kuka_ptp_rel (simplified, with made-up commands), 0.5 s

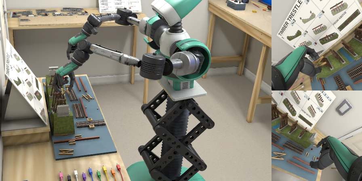R joints 99 67 -83 118 67 -76 54, 506 -229 202, 0 1 -100, 100 -1 0, 39, tips 15 10 125, 15 84 125, 6 44 74, -10 40 66, -22 39 60. L joints 110 36 -99 89 68 -72 53, 611 132 197, -1 13 -99, -100 4 1, 27, tips 15 -26 124, 23 -68 125, 6 -68 125, -10 -41 59, -22 -41 54. Torso joints 273. Base. Camera 777 1656 981, -28 -84 -46, -96 29 6

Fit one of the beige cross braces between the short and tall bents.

R: PTP_REL {A1 0.08, A2 0.08, A3 0.06, A4 -0.05, A5 0.13, A6 0.00, A7 -0.13}
R: GRIP(39.4)
L: PTP_REL {A1 -2.38, A2 -6.04, A3 -0.56, A4 -5.69, A5 -2.31, A6 -0.24, A7 2.61}
L: GRIP(12.1)
SET_torso({t1 -0.8})
